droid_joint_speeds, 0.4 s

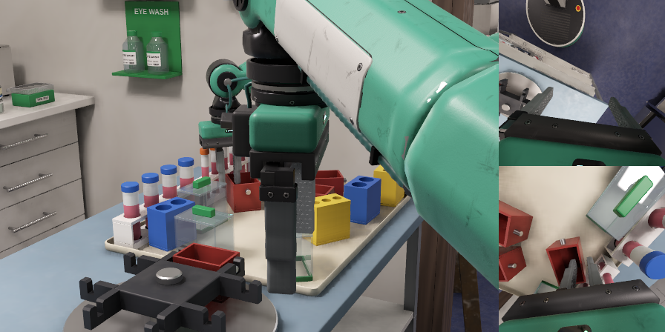R joints 75 62 -77 82 -97 89 -95, 626 -488 927, -2 -1 -100, 91 42 -2, 21. L joints 106 75 -80 133 -69 105 -118, 379 327 1133, 0 0 -100, 0 100 0, 110. Torso joints 641. Base. Camera 306 843 1354, 20 -94 -28, -98 -20 -2

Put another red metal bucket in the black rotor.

[-0.02, 0.00, -0.01, -0.01, -0.01, -0.03, 0.00, 0.81, 0.00, 0.00, 0.00, 0.00, 0.00, 0.00, 0.00, 0.00, 0.000, 0.000, 0.000, 0.000]
